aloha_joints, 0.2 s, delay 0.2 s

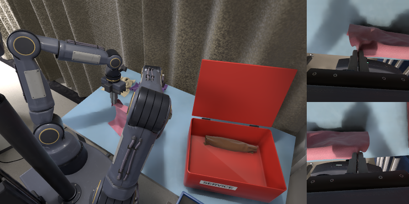R joints -30 30 1 94 -13 77 30, 389 -43 182, -18 -2 -98, 14 -99 0, 2. L joints -19 16 -2 106 -14 74 33, 363 151 181, -18 -3 -98, 14 -99 0, 2. Torso joints 515. Base. Camera -23 -434 868, 53 45 -72, 65 -76 0
[-0.326, 0.282, -0.032, 1.852, -0.248, 1.292, 0.572, 0.02, -0.520, 0.522, 0.016, 1.642, -0.231, 1.337, 0.518, 0.02, 0.515, 0.000, 0.000, 0.000]

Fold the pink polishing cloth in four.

[-0.284, 0.378, -0.048, 1.787, -0.246, 1.263, 0.522, 0.00, -0.484, 0.621, 0.006, 1.560, -0.232, 1.331, 0.481, 0.00, 0.515, 0.000, 0.000, 0.000]
